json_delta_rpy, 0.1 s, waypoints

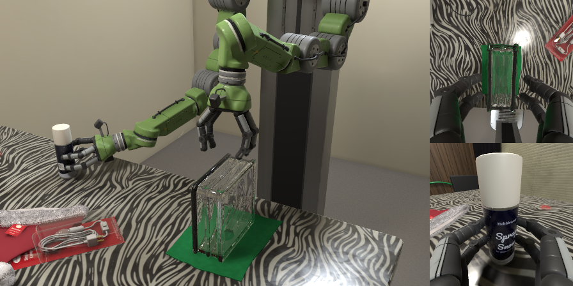R 641 -467 812, 71 -68 -17, -69 -73 0, 47, tips 18 -32 147, 18 32 147, -18 32 147, -18 -32 147. L 693 118 1003, 17 0 -99, 3 -100 1, 72, tips 18 46 147, 18 -42 147, -18 -43 147, -18 43 147. Camera 1542 574 1471, -79 -45 -43, -49 87 -1

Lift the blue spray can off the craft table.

{"right": {"position": {"x": -0.1, "y": -0.2, "z": 0.0}, "grip": 0.24, "thumb": {"thumb_x": 0.0, "thumb_y": 35.0, "thumb_z": -15.0}, "index": {"index_x": 0.0, "index_y": -48.0, "index_z": -24.0}, "middle": {"middle_x": 0.0, "middle_y": -48.0, "middle_z": -24.0}, "ring": {"ring_x": 0.0, "ring_y": 48.0, "ring_z": -24.0}}, "left": {"position": {"x": 0.1, "y": -0.6, "z": 0.0}, "grip": 0.59, "thumb": {"thumb_x": 0.0, "thumb_y": 0.9, "thumb_z": 0.0}, "index": {"index_x": 0.0, "index_y": -4.0, "index_z": 0.0}, "middle": {"middle_x": 0.0, "middle_y": -3.0, "middle_z": 0.0}, "ring": {"ring_x": 0.0, "ring_y": 3.0, "ring_z": 0.0}}}
